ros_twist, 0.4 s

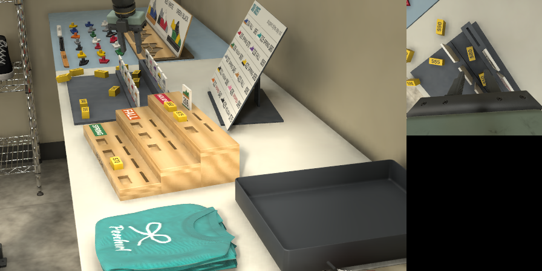R 647 246 118, 12 21 -97, 87 -50 -1, 42. Base. Camera 402 -1855 612, 20 91 -35, 97 -23 -2

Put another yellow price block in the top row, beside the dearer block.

twist: {linear: {x: -0.030, y: 0.234, z: -0.039}, angular: {x: 0.09, y: -0.08, z: -0.30}}
gripper: {position: 0.042}
cmd_vel: {linear: {x: 0.000, y: 0.000}, angular: {z: 0.000}}
